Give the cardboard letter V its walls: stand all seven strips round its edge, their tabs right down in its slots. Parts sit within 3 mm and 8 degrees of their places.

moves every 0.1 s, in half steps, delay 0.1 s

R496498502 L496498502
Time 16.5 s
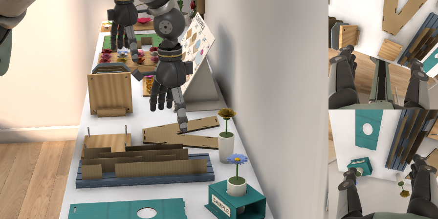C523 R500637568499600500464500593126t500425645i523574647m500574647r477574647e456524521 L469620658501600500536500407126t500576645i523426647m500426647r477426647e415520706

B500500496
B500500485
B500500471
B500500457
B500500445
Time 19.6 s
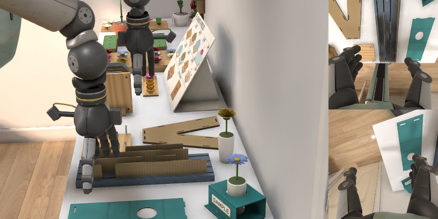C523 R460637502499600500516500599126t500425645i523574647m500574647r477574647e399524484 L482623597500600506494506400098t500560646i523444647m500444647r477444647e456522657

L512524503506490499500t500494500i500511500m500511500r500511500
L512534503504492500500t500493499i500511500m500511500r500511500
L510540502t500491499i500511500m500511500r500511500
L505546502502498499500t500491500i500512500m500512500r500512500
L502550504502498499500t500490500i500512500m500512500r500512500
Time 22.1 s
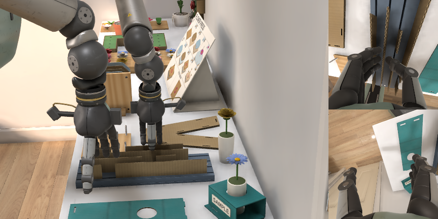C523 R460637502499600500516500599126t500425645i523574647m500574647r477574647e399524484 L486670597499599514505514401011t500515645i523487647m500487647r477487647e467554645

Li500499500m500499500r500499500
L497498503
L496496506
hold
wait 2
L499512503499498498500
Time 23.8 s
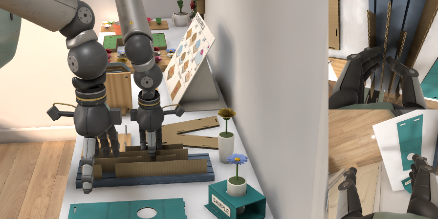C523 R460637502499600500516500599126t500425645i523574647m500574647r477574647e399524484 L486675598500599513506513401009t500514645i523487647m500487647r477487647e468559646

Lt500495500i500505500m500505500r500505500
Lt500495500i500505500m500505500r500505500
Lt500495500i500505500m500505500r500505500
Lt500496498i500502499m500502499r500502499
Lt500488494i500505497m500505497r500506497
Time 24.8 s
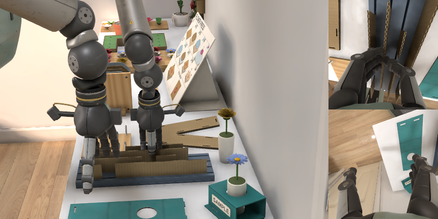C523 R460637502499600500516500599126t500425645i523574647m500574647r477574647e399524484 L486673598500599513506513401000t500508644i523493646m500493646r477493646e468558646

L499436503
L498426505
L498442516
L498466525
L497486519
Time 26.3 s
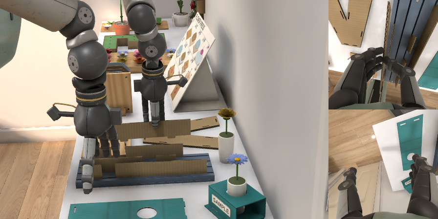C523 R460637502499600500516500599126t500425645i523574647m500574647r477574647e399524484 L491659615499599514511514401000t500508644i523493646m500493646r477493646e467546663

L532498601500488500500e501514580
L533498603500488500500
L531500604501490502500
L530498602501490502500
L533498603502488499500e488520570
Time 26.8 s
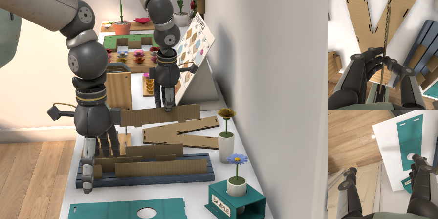C523 R460637502499600500516500599126t500425645i523574647m500574647r477574647e399524484 L499659639497599514520514403000t500508644i523493646m500493646r477492646e466548681

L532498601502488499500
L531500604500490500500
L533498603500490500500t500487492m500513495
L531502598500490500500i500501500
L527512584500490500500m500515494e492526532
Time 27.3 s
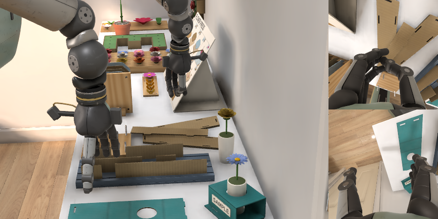C523 R460637503499600500516500599126t500425645i523574647m500574647r477574647e399524484 L510659670496599513531514406000t500501641i523503642m500490647r477503642e461551701

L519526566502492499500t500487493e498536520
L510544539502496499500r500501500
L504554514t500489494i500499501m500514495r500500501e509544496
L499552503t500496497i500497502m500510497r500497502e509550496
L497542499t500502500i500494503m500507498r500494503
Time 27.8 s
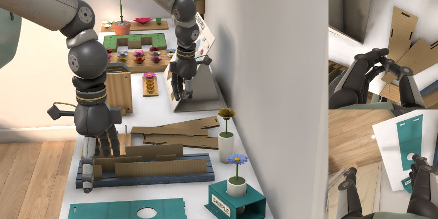C523 R460637503499600500516500599126t500425645i523574647m500574647r477574647e399524484 L513669679495599513534514407000t500501642i523503642m500489647r477503642e461559704

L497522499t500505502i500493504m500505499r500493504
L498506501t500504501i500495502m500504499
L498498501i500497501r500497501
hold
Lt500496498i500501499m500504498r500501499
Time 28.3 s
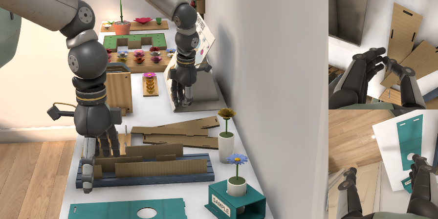C523 R460637503499600500516500599126t500425645i523574647m500574647r477574647e399523484 L513674679495599514534514407000t500507643i523496646m500492647r477496646e462564703

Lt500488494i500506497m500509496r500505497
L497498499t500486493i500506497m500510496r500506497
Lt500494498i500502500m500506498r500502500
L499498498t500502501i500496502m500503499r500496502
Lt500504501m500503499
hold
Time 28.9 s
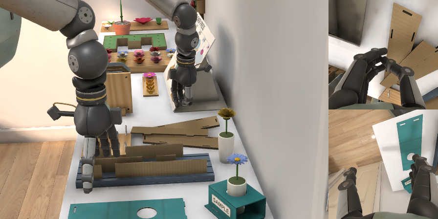C523 R460637503499600500516500599126t500425645i523574647m500574647r477574647e399523484 L513674679495599514534514407000t500505643i523498645m500491647r477498645e462564703

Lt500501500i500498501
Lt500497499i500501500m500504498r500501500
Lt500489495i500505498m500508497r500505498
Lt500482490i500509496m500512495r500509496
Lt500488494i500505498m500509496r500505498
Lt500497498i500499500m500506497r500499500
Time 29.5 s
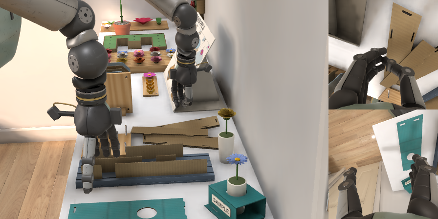C523 R460637503499600500516500599126t500425645i523574647m500574647r477574647e399523484 L513674679495599514534514407000t500502641i523502643m500491648r477502643e462564703

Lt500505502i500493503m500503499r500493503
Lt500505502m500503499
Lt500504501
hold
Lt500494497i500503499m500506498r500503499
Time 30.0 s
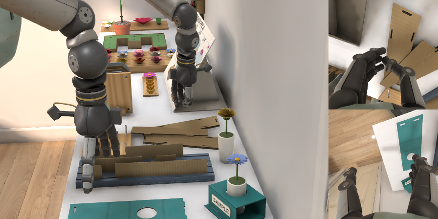C523 R460637503499600500516500599126t500425645i523574647m500574647r477574647e399523484 L513674679495599514534514407000t500507643i523496646m500491647r477496646e462564703

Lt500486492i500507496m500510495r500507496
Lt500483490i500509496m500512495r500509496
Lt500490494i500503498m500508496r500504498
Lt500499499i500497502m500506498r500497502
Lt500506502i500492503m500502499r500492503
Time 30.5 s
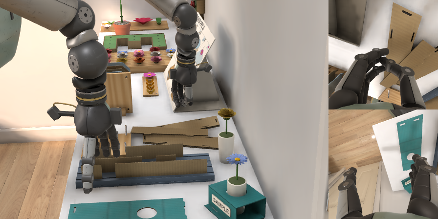C523 R460637502499600500516500599126t500425645i523574647m500574647r477574647e399523484 L513674679495599514534514407000t500502640i523502643m500490647r477503643e462564703

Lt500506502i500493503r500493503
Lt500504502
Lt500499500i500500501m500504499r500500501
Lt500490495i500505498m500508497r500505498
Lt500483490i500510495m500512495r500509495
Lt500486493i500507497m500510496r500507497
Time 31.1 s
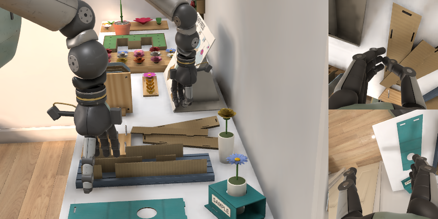C523 R460637503499600500516500599126t500425645i523574647m500574647r477574647e399523484 L513674679495599514534514407000t500504641i523499645m500492647r477499645e462564703

L493498494498504501500t500493495i500501499m500507497r500501499
L487498484496510500500t500509501i500486503m500496499r500487503
L482498473495516498500t500525504i500473504m500489500r500473504
L475500461493524499500i500477503m500483500r500477503
L471500452491530499500t500523503i500483502m500482501r500483502
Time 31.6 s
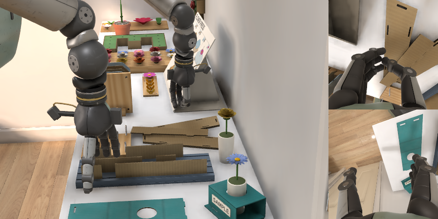C523 R460637503499600500516500599126t500425645i523574647m500574647r477574647e399523484 L510674674497599511525511404011t500514642i523487646m500485647r477487646e461563705

L468500446488534498500i500489501r500489501
L468500446489534500500t500508501m500494500
L471500452489530500500m500499500
L474500459491524499500t500501501
L481500471493518499500
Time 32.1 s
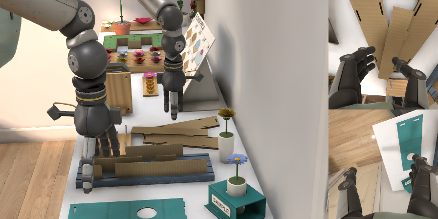C523 R460637502499600500516500599126t500425645i523574647m500574647r477574647e399523484 L502674660500600502496502400043t500531644i523473647m500471647r477473647e461563706

L489500483496510500500t500499500m500501499
L495498493498504501500
L497498499
Lt500499500
hold
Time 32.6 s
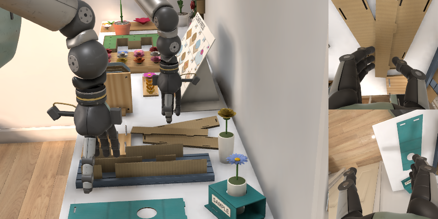C523 R460637502499600500516500599126t500425645i523574647m500574647r477574647e399523484 L501674657500600500489500401040t500530645i523472647m500472646r477473647e461563706

hold
Li500499500r500499500
Lt500506503i500489502m500494502r500489502
Lt500521505i500469502m500479504r500467503
Lt500537502i500440491m500464502r500441491
Lt500539498i500444486m500463498r500444486
Lt500529496i500462485m500473496r500463485
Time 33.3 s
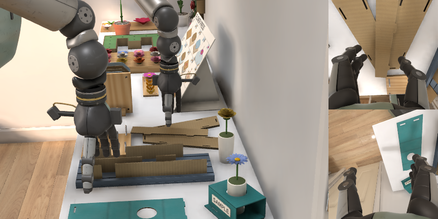C523 R460637502499600500516500599126t500425645i523574647m500574647r477574647e399523484 L501674657500600500489500401090t500553649i523429647m500446651r477429647e461563706

Lt500515497i500483490r500483489
Lt500508497i500489491r500490491
Li500492494r500490491
Lt500500499m500501500r500492493
L498500501t500496500m500505500
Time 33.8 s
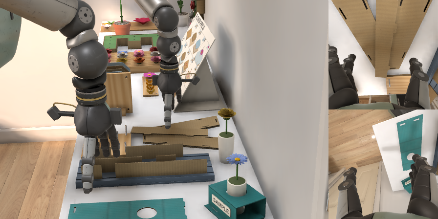C523 R460637502499600500516500599126t500425645i523574647m500574647r477574647e399523484 L501674657500600500489500401126t500575645i523399630m500426647r477402634e461563706

L498502501t500492500m500508500
L498504501t500490500m500510500
L498504501t500490499m500510499
L498504501t500492499m500510499
L498506501t500493500m500510500
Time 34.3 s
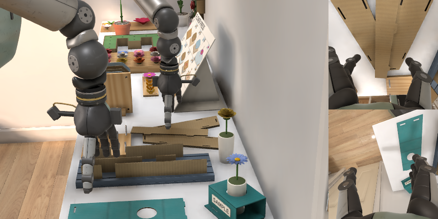C523 R460637502499600500516500599126t500425645i523574647m500574647r477574647e399523484 L501675657500600500489500401103t500562645i523397629m500441647r477402633e461564706

L498506501t500494500m500511500
L498506501t500494500m500511500
L498504501t500493500m500512496
L498506501t500492499m500512491
L498506501t500491500m500511488
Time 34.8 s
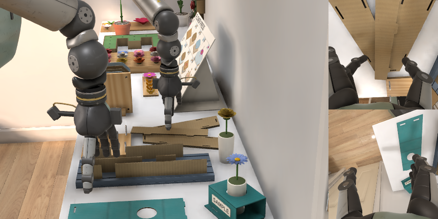C523 R460637502499600500516500599126t500425645i523574647m500574647r477574647e399523484 L501677657500600500489500401076t500553645i523397629m500460643r477402633e461565705

L498506501t500491498m500504493
L498504501t500491495m500503494
L498504501t500491491
L498504501t500491489m500502497
L497504499t500495493
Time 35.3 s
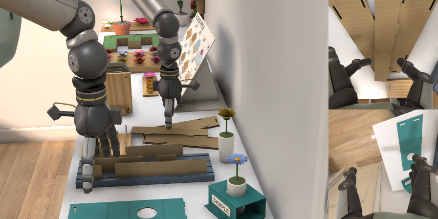C523 R460637502499600500516500599126t500425645i523574647m500574647r477574647e399523484 L501679657500600500489500401055t500539638i523397629m500467633r477402633e461566705

L497504499t500497495
L498502501t500498497
L498502501t500499500m500502499
L498502501t500499503i500503502m500506499r500498498
Lt500500499i500500499m500499500r500496496
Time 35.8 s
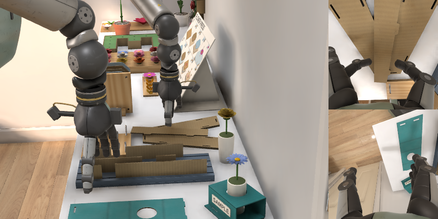C523 R460637502499600500516500599126t500425645i523574647m500574647r477574647e399523484 L501680657500600500489500401050t500535632i523398629m500468632r477402633e462566705

Li500499499r500498498
Lr500495496
Lm500499500
L498500501r500497497
L499516503r500497497
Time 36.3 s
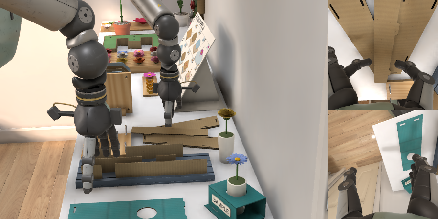C523 R460637502499600500516500599126t500425645i523574647m500574647r477574647e399523484 L501681657500600500489500401050t500535631i523397629m500467632r477400631e462567705

L497532503r500497497
L497534503r500497498
L499526503
L496520502r500497497
L496516502
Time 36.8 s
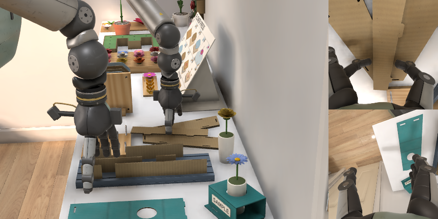C523 R460637502499600500516500599126t500425645i523574647m500574647r477574647e399523484 L501688657499600500489500401050t500535631i523397629m500467632r477399631e462571703

L498508501
hold
hold
Lt500498498m500502499
Lt500495498m500505499
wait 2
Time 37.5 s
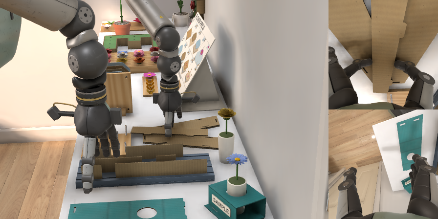C523 R460637502499600500516500599126t500425645i523574647m500574647r477574647e399523484 L501690657500600500489500401044t500532629i523397629m500470631r477397629e463572703

Lt500502501m500502499
Lt500500501i500504503m500505498r500504503
Li500506505m500506498r500506505
Lt500498499i500506505r500506505
Lt500497499i500506505r500506505
L498494501t500497498i500506505r500506505e504494494
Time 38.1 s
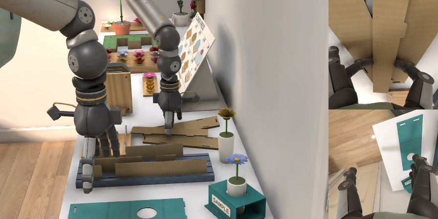C523 R460637502499600500516500599126t500425645i523574647m500574647r477574647e399523484 L501689657500600500489500401043t500533629i523403633m500472630r477403634e463572703

L498486501i500507505r500507505e503490497
L498482501t500495499i500507504m500506499r500507504e502488499
L498480501i500506504r500506504
L498478501i500506504r500506503
L500472500i500506503m500507498r500506503
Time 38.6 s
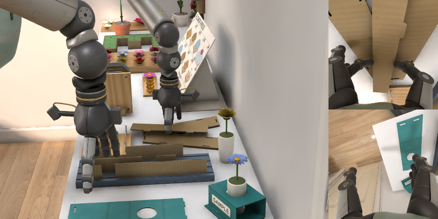C523 R460637502499600500516500599126t500425645i523574647m500574647r477574647e399524484 L501685657500600500489500401043t500532629i523413641m500472631r477413641e462568703

L498464501t500496498i500503502r500504502
L496456502
L498456501i500501500r500501501
L498464501i500501500
L500478500
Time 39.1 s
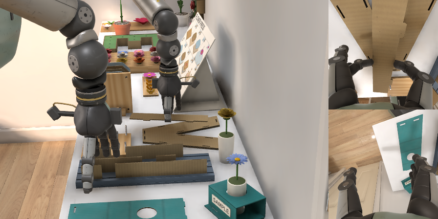C523 R460637502499600500516500599126t500425645i523574647m500574647r477574647e399524484 L501675657500600500489500401043t500532629i523417643m500472631r477417643e461563706

L498492501i500501500
L498498501
hold
L496500500
L480498493500498500500
L461498486502496499500
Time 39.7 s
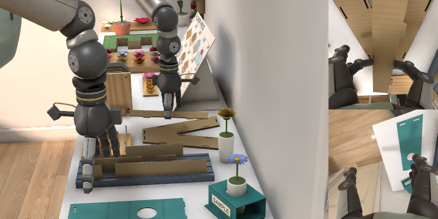C523 R460637502499600500516500599126t500425645i523574647m500574647r477574647e399524484 L499674656499600500490500401043t500532629i523418643m500472631r477418643e460562706

L443498479502494499500
L427498472502494499500
L422498470502492499500
L422498470502492499500
L422500470503494501500
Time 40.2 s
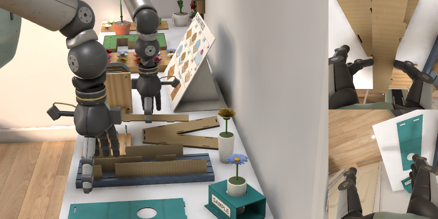C523 R460637502499600500516500599126t500425645i523574647m500574647r477574647e399524484 L480674649501600502496502400043t500532629i523418643m500472631r477418643e460563707

L421500468503494501500e512500477
L421498468503492501500
L421498468503492501500
L422500470503494501500
L428504474502494499500
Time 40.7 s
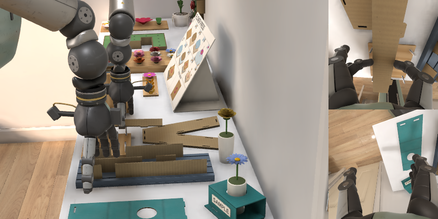C523 R460637502499600500516500599126t500425645i523574647m500574647r477574647e399524484 L459674640500600504503504400043t500532629i523418643m500472631r477418643e464564700

L449518482
L469534489501498502500
L488540497
L496536502
L497520503499500498500
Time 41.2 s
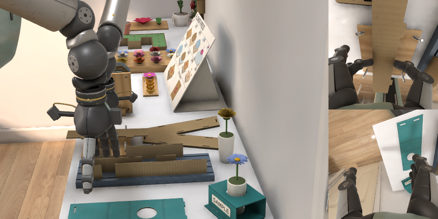C523 R460637502499600500516500599126t500425645i523574647m500574647r477574647e399524484 L452682637499600505505505400043t500532629i523418643m500472631r477418643e466572695

L498506501
hold
hold
hold
L498508501
L498518501
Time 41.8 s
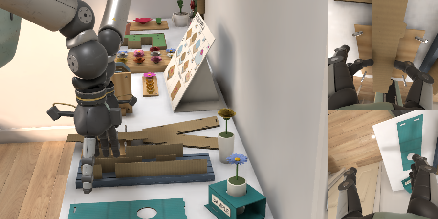C523 R460637502499600500516500599126t500425645i523574647m500574647r477574647e399524484 L452684637500600505505505400043t500532629i523418643m500472631r477418643e466573694

L497522499
L497520499e502510490
L496514502
hold
hold
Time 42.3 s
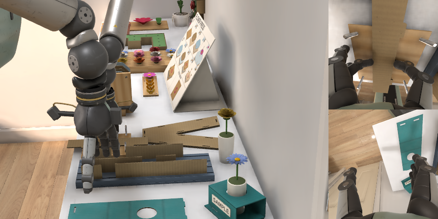C523 R460637502499600500516500599126t500425645i523574647m500574647r477574647e399524484 L451689637500600505505505400043t500532629i523418643m500472631r477418643e466575693

hold
Lt500498500m500504499
Lt500500499m500501500
Lt500501500m500499500
L498498501
Lt500502500m500498500
Lt500504502i500490495m500495501r500490494
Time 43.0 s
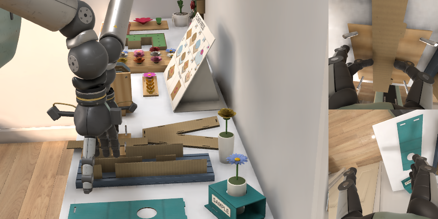C523 R460637502499600500516500599126t500425645i523574647m500574647r477574647e399524484 L451688637500600505505505400044t500532629i523418643m500471631r477418643e466575693

Li500485491m500495502r500487492
Lt500502502i500484490r500487491
Li500489492r500489491
Li500494495r500492494
L498492501
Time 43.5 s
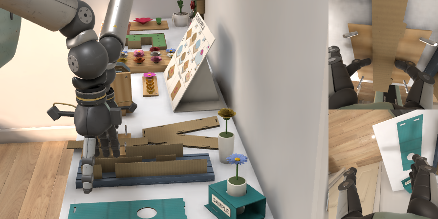C523 R460637502499600500516500599126t500425645i523574647m500574647r477574647e399524484 L451688637500600505505505400052t500535631i523401633m500466633r477404634e466575693

L498480501
L501470502t500501501
L499466503i500498498r500500499
L499456503r500499499
L498440501
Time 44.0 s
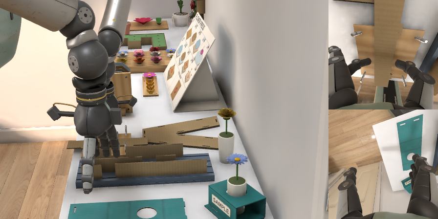C523 R460637502499600500516500599126t500425645i523574647m500574647r477574647e399524484 L451682637500600505505505400052t500536632i523403634m500466633r477399631e466570694

L498430501r500496497
L498426501r500497497
L498432501e492448506
L499448503
L498468501
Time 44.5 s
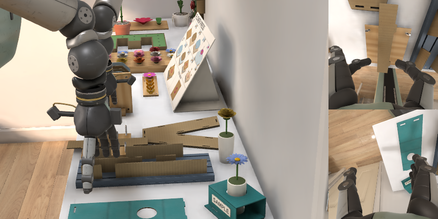C523 R460637502499600500516500599126t500425645i523574647m500574647r477574647e399524484 L451664637500600505505505400053t500536632i523404635m500466633r477397629e464557697

L498486501
hold
L501500502500498500500
hold
hold
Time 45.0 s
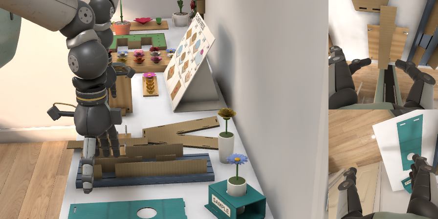C523 R460637502499600500516500599126t500425645i523574647m500574647r477574647e399524484 L452661637500600505506505400053t500536632i523404635m500466633r477397629e464556698

hold
Li500492493r500501501
Lt500505505i500496497m500495505r500504504
Lt500515511i500503502m500483512r500513510
Lt500530513i500515510m500474513r500522515
Lt500531509i500522513m500471509r500523514
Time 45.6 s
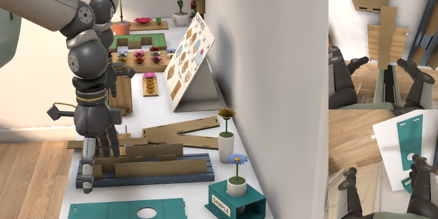C523 R460637502499600500516500599126t500425645i523574647m500574647r477574647e399524484 L452661637500600505506505400083t500550642i523408638m500449644r477408638e464556698

Li500516508r500518509
Li500507502r500510504
Lt500506499m500494499
Lt500504499
L500498500t500498499i500501499m500500499r500502500
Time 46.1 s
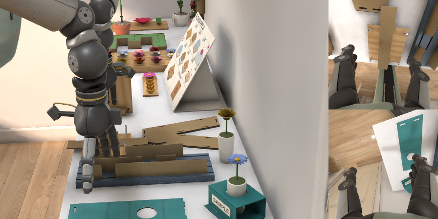C523 R460637502499600500516500599126t500425645i523574647m500574647r477574647e399524484 L452661637500600505506505400126t500574646i523426647m500427647r477426647e464556698

L504498494t500493499i500505500m500505499r500505500
L510500487t500490500i500509500m500508500r500508500
L516500480t500490500i500510500m500509500r500510500
L521500474502500499500t500491500i500510500m500510500r500510500
L524500470t500493500i500510500m500511500r500510500
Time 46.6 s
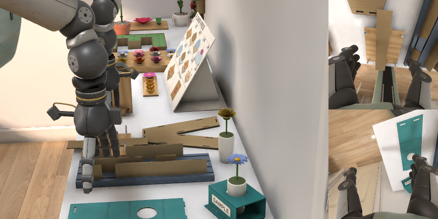C523 R460637502499600500516500599126t500425645i523574647m500574647r477574647e399524484 L455661633500600506506506400106t500562646i523438647m500439647r477438647e465556693

L528500464503500501500t500495500i500511500m500511500r500511500
L533500460t500495500i500511500m500511500r500511500
L536500457t500495500i500511500m500511500r500511500
L537500458502500499500t500493499i500511500m500511500r500511500
L538500458t500492499i500511500m500511500r500512500
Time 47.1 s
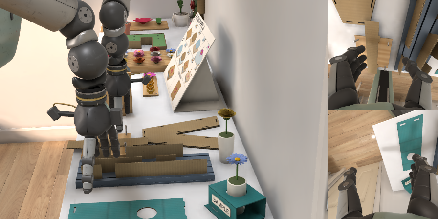C523 R460637502499600500516500599126t500425645i523574647m500574647r477574647e399524484 L465661621499600508506508400082t500554646i523454647m500455647r477454647e468557681

L538500456t500491500i500511500m500511500r500512500
L536500457502500499500t500491500i500511500m500512500r500512500
L536500457t500490500i500512500m500512500r500511500e503492440
L536500457t500491500i500512500m500512500r500512500e499480435
L538500458502500499500t500491500i500512500m500512500r500512500e498484438
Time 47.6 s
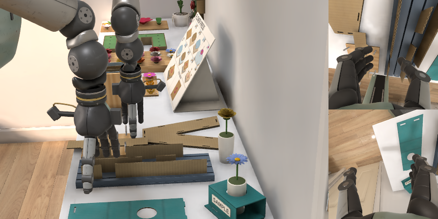C523 R460637502499600500516500599126t500425645i523574647m500574647r477574647e399524484 L475662609499600510506510401052t500542645i523471647m500472647r477471647e469555666

L538500458t500490500i500512500m500512500r500512500e498498444
L537500458t500488500i500512500m500506500r500507500
L537500458502500499500t500488499i500506499m500506499r500506499
L537502458t500487499i500505499m500504499r500505499
L537504458t500487500r500504500
